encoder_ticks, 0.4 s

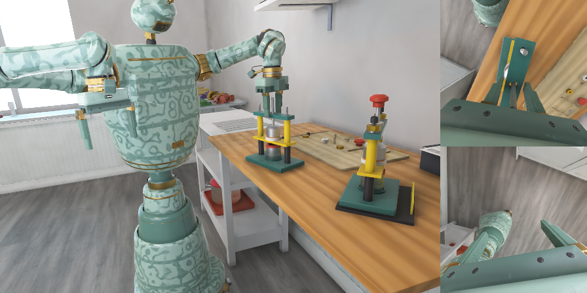R joints 135 81 -119 134 -116 113 -165, 327 -335 1080, 1 0 -100, 0 -100 0, 110. L joints 118 38 -111 103 134 -95 76, 472 179 1068, 0 0 -100, 22 97 0, 43. Torso joints 353. Base. Camera 1011 -642 1241, -67 68 -28, 73 68 -7
3585,2968,696,3578,724,3332,174,110,3392,2480,784,3217,3575,964,2914,43,353,0,0,2048

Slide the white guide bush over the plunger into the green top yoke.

3585,2967,696,3578,724,3332,175,110,3484,2473,796,3180,3702,873,2918,43,353,0,0,2048
